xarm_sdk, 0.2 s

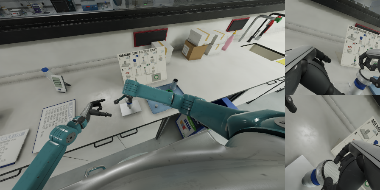R 484 -61 142, 0 -8 -100, 100 9 0, 23, tips 16 20 106, 17 73 107, 6 43 69. L 435 81 174, 17 -85 -50, -98 -19 0, 72, tips 15 12 123, 16 -106 124, 6 -44 74. Base. Camera 92 -25 653, 59 -20 -78, -33 -95 0
right.set_servo_cartesian([484.0, -60.8, 141.9, -179.9, 4.5, 95.0])
right.set_gripper_position(208)
right.move_thumb(16.3, 19.8, 105.8)
right.move_index(16.6, 73.0, 106.9)
right.move_middle(6.2, 43.5, 69.0)
left.set_servo_cartesian([435.0, 80.9, 173.5, 179.9, -60.1, -78.7])
left.set_gripper_position(638)
left.move_thumb(15.2, 12.3, 123.0)
left.move_index(15.6, -105.5, 123.8)
left.move_middle(6.1, -43.9, 74.4)
base.move(0.0, 0.0, 0.0)

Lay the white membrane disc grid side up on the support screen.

right.set_servo_cartesian([484.0, -60.8, 142.2, -179.9, 4.5, 95.0])
right.set_gripper_position(225)
right.move_thumb(16.3, 17.8, 106.8)
right.move_index(16.6, 75.0, 107.9)
right.move_middle(6.2, 43.5, 72.0)
left.set_servo_cartesian([435.1, 80.6, 173.5, 179.9, -60.1, -78.7])
left.set_gripper_position(634)
left.move_thumb(15.1, 11.9, 123.1)
left.move_index(15.8, -105.7, 124.2)
left.move_middle(6.1, -43.9, 74.3)
